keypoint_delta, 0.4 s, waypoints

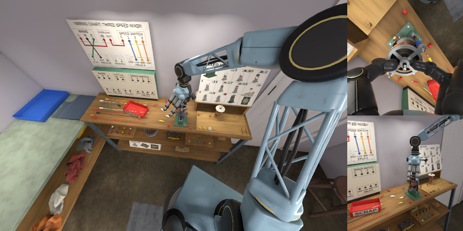R 57 622 544, 0 100 -1, -79 -1 -62, 30, tips 0 -28 157, 30 123 158, 0 25 160, -30 125 157. Camera 806, 0 81 58, 100 0 0

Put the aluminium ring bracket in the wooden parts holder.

R500501500496501498503501503t500502501i500501499m500497500r500500500
